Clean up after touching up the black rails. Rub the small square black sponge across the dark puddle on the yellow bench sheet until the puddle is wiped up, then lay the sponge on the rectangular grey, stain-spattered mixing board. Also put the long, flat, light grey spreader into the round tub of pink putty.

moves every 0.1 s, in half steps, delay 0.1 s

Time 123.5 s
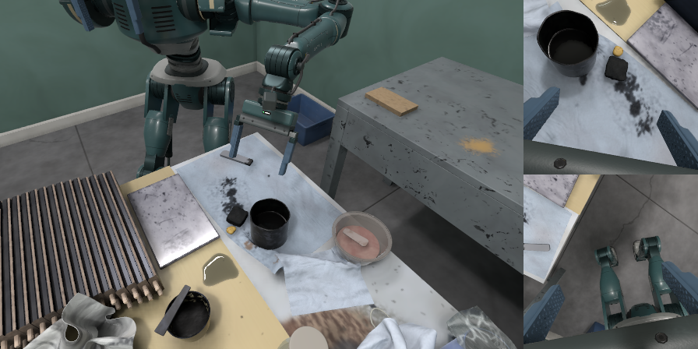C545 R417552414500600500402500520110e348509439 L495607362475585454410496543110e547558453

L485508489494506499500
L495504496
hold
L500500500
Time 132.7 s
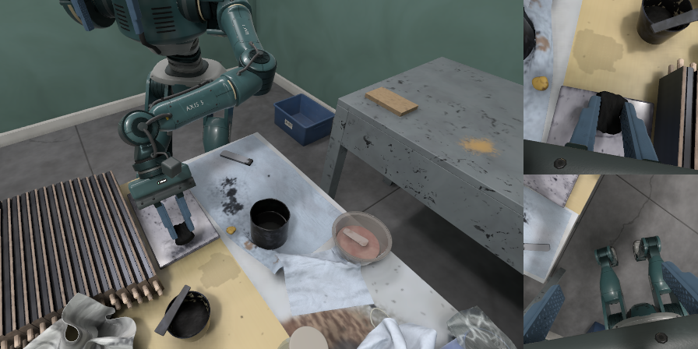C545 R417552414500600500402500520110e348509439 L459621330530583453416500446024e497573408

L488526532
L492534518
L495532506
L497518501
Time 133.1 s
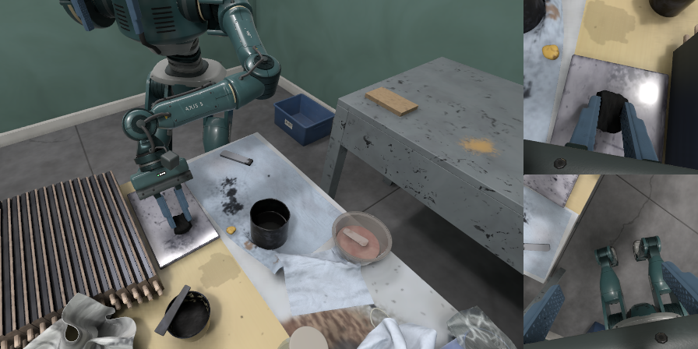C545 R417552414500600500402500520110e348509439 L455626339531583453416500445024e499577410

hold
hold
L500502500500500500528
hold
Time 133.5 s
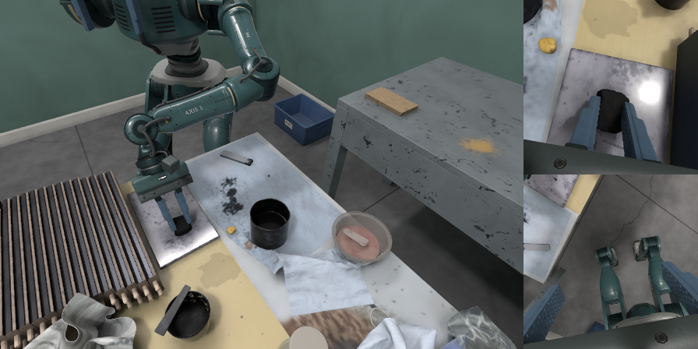C545 R417552414500600500402500520110e348509439 L455628339530583453416500446024e498578410

hold
hold
hold
hold
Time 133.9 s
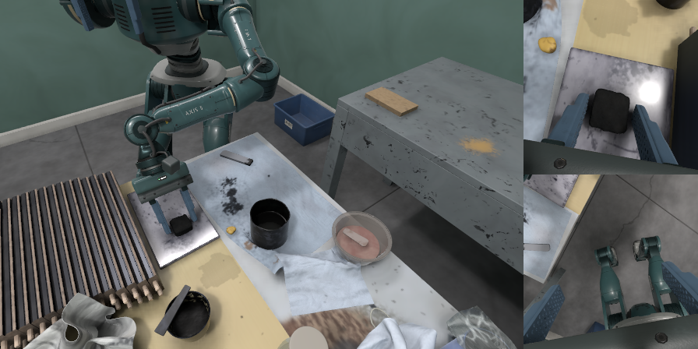C545 R417552414500600500402500520110e348509439 L455629339530583453416500446053e498578410

L501494503
L499474511e512484499
L500450524e517474497
L505442546503494503500
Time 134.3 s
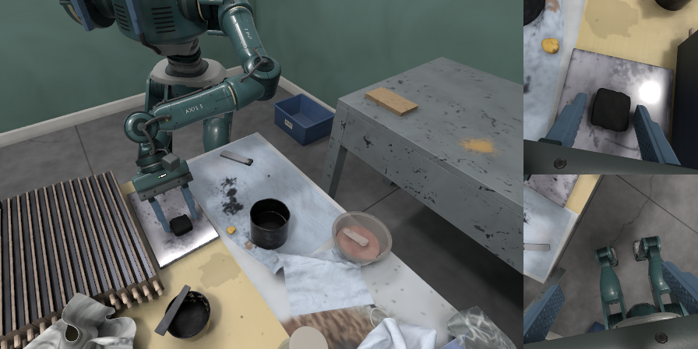C545 R417552414500600500402500520110e348509439 L455626340530583453416500446052e499576410

L515448568507486508500
L525470584510480511500
L533492596514474513500
L537502601515472516500e553508533
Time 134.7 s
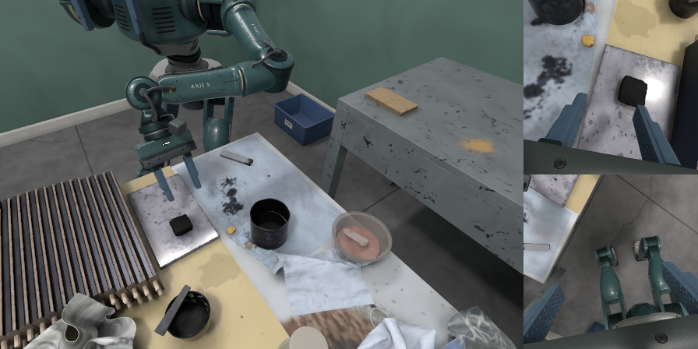C545 R417552414500600500402500520110e348509439 L458616354530586459421498438052e507574413

L537502601515472516500e558498536
L537502603517472516500e560482536
L537504603517472516500e560484543
L537502603515470516500e559490549
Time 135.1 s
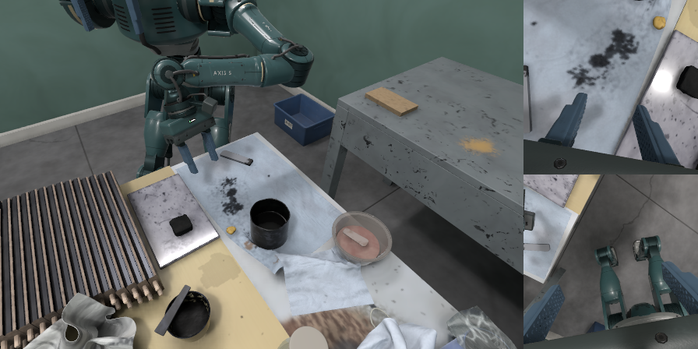C545 R417552414500600500402500520110e348510439 L466616376525593474436496423052e520573420

L536502600515472516490
L530502589516476514500
L525502571513480510500
L515502540508488506500
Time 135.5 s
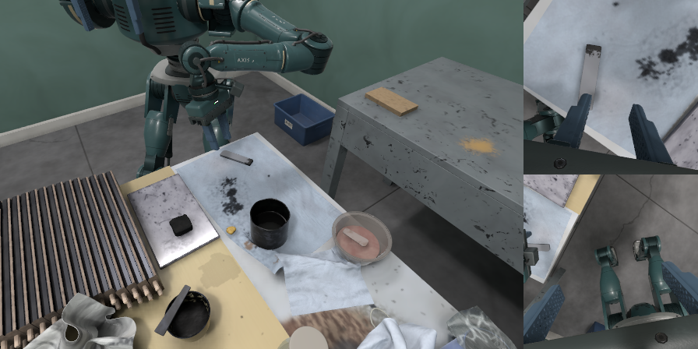C545 R417552414500600500402500520110e348510439 L473616397518598489453498412042e532570432

hold
hold
hold
L508518497
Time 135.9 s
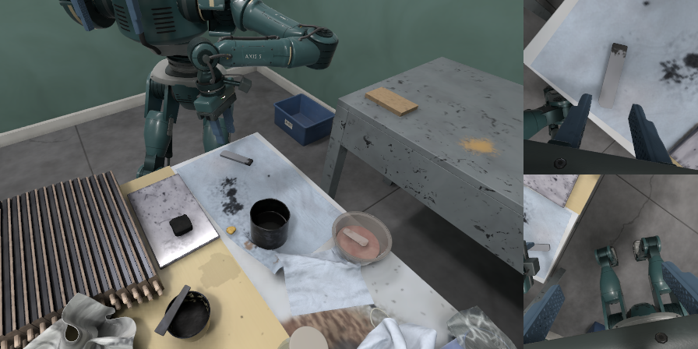C545 R417552414500600500402500520110e348509439 L475616402516598493458500409042e535569435

L516536494
L521548492
L520552489
L517546492
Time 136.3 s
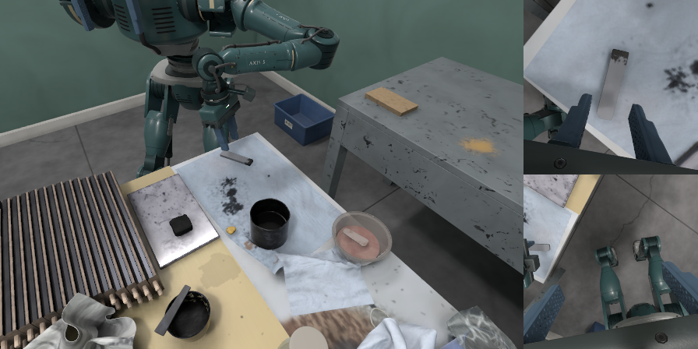C545 R417552414500600500402500520110e348509439 L478623401516598493458500409042e537570438

L511534496
L506528496
L503526497
L503516499
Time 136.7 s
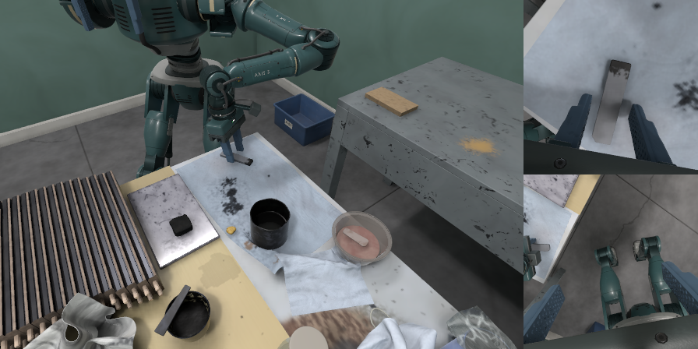C545 R417552414500600500402500520110e348509439 L481631399516598493457501410042e538572440

hold
hold
L502500501500498500500
L500498500500498500490
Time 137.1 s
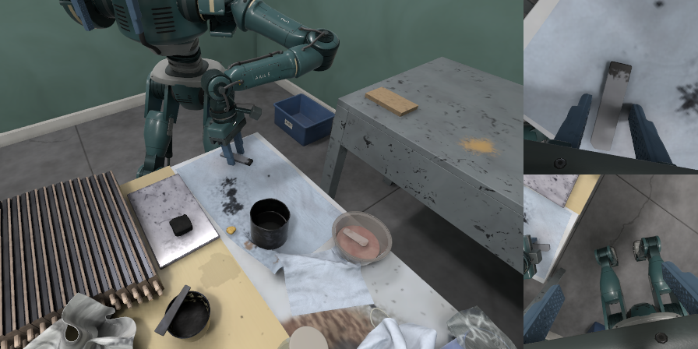C545 R417552414500600500402500520110e348509439 L481633399516598493457500410042e538572440

L500498500500500500490
L500498500500500500490
L500498500500500500479
hold
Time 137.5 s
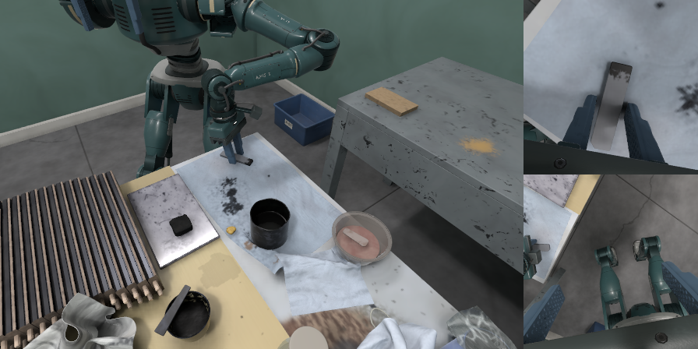C545 R417552414500600500402500520110e348510439 L481633399516599493458500409032e538572440

hold
hold
hold
L501496498
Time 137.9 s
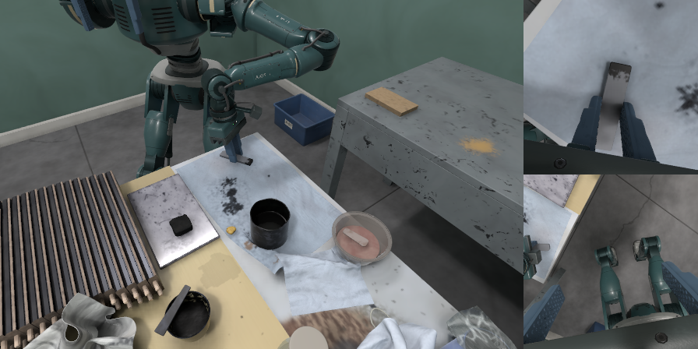C545 R417552414500600500402500520110e348509439 L481632399516598493458500409022e538572440

L507474494498504499500
L515448487497508497500
L520426481496512494500
L528414473494514493500
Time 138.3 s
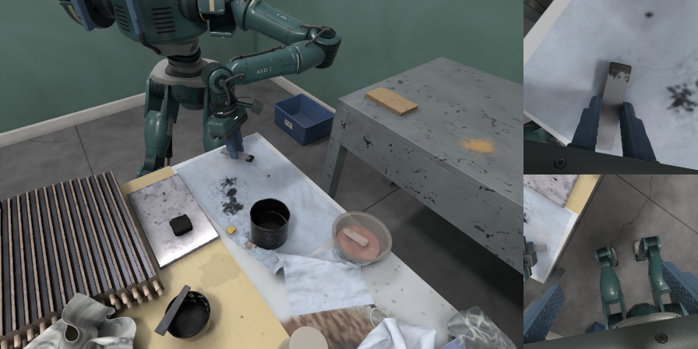C545 R417552414500600500402500520110e348509439 L483627398516598491455499411022e539570440

L540422461494516493500
L553438447494518493500
L562464436494516493500e510476511
L569486431494514493500
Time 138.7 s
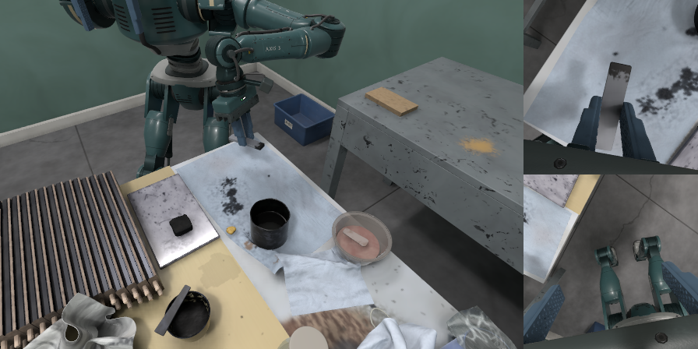C545 R417552414500600500402500520110e348509439 L491610389520597485444499417022e541564442

L571498427494516495500
L572504425494516495500
L574506426494514495500
L572506425494514495500
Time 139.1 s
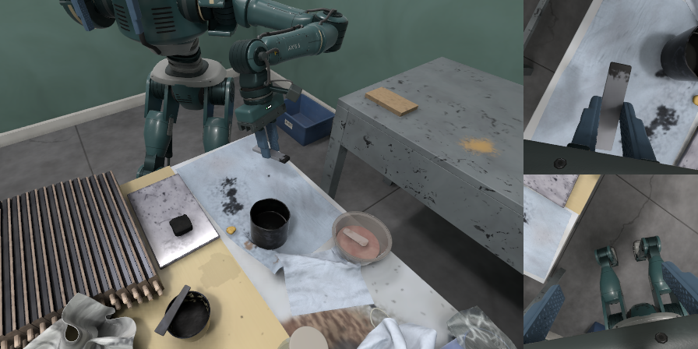C545 R417552414500600500402500520110e348509439 L507608373522595479435498424022e542562443

L571506427494514493500
L571506427493514492500
L572506425492516494500
L572506425494516495500
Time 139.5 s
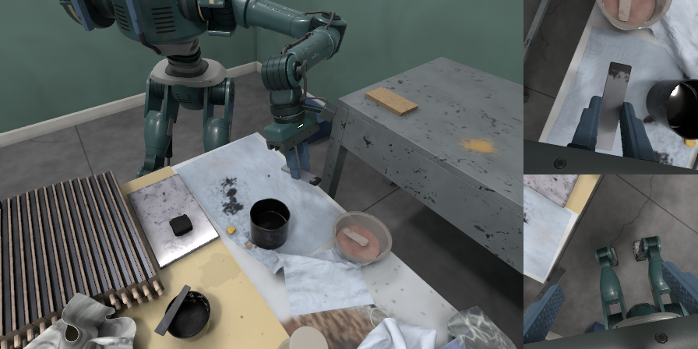C545 R417552414500600500402500520110e348509439 L523610357524593473427499431022e540563441

L572506425494514495500
L569504426493514492500
L561504435494512493500e472502465
L548504447495510496500e474496466
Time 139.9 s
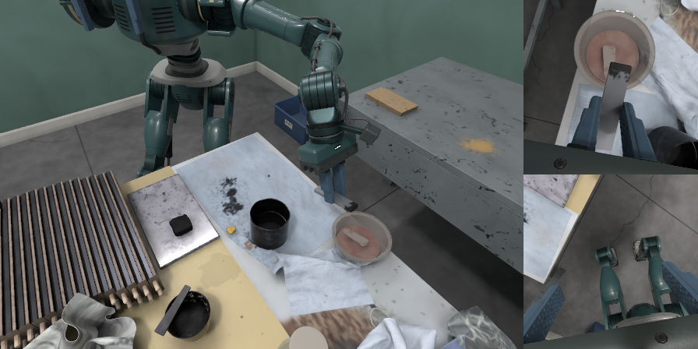C545 R417552414500600500402500520110e348509439 L539611341524591467420499440022e536565434

L528502469
hold
L498502499498500499500
hold
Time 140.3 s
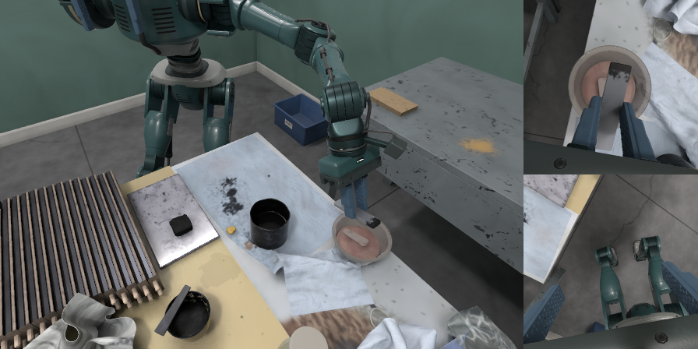C545 R417552414500600500402500520110e348510439 L546611334524590464417500444022e532565429

hold
L511510485
L522520471
L521528468
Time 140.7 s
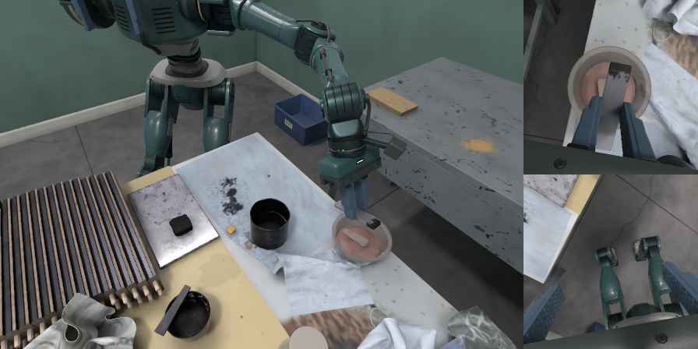C545 R417552414500600500402500520110e348510439 L547612333524590464417500444022e531565428

L519530473
L512530483
L503528493
L500528500
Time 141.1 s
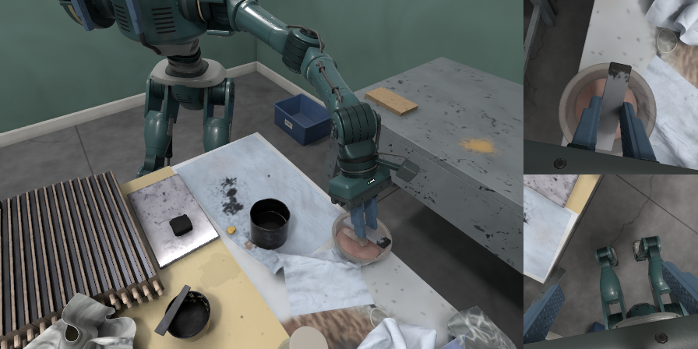C545 R417552414500600500402500520110e348510439 L551619328524590464417500444022e523567421

L499526502
L499516502
hold
L500498500
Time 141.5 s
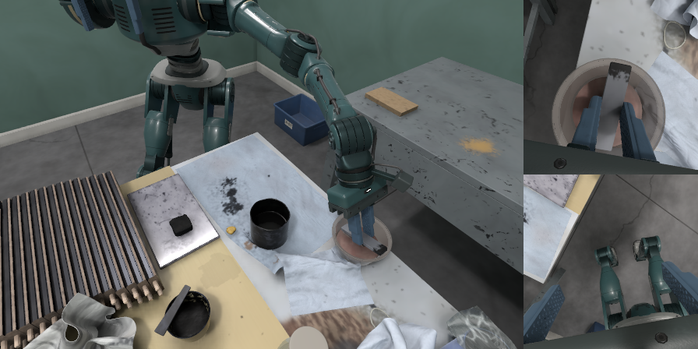C545 R417552414500600500402500520110e348510439 L551624328525590464417500444022e523569421

hold
L500500500500500500518
L500500500
hold
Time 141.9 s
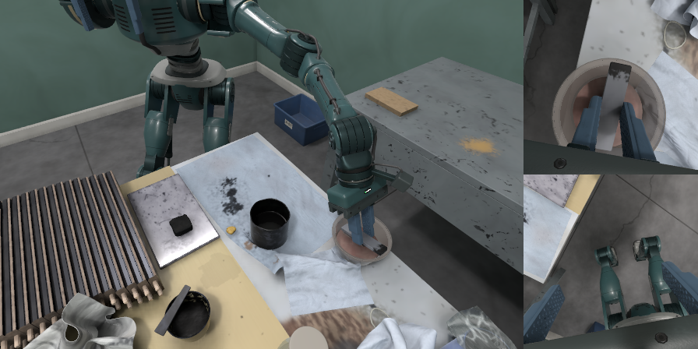C545 R417552414500600500402500520110e348510439 L551624328524590464417500444022e523569421

hold
L500496500
L496472505
L493446510500500500509
